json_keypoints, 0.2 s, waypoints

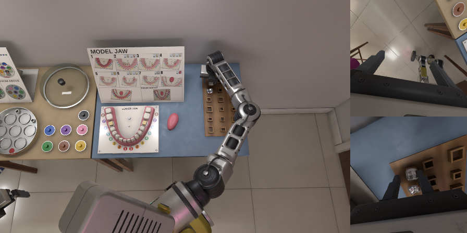R 423 -584 35, 0 0 -100, -69 -72 0, 42. L 414 375 259, 0 0 -100, 0 -100 0, 110. Base. Camera 60 -99 1207, 26 -19 -95, -61 -79 -1
{"right": {"points": [423.1, -584.0, 154.9, 445.0, -561.7, 34.9, 401.9, -606.6, 34.8]}, "left": {"points": [413.5, 375.4, 379.1, 413.5, 310.3, 259.1, 413.5, 440.3, 259.1]}, "base": [0.0, 0.0, 0.000]}

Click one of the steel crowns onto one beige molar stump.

{"right": {"points": [424.6, -582.4, 154.5, 446.6, -559.9, 34.6, 403.5, -604.8, 34.4]}, "left": {"points": [413.6, 375.3, 379.1, 413.6, 310.2, 259.1, 413.6, 440.2, 259.1]}, "base": [-0.2, 0.0, 0.000]}
